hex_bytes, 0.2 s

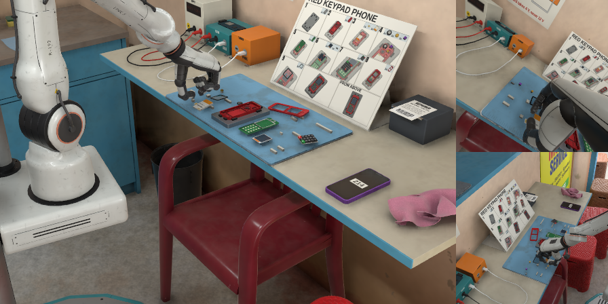R -103 763 1676, -1 100 7, 81 -4 59, 2, tips 25 50 155, 25 84 157, 9 61 105, -14 57 94, -30 56 85. Base. Camera 791, -1 49 87, 100 2 0

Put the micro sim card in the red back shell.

7FF7E885282181B721FC4800800800800800800800800800800800800800800800800800800
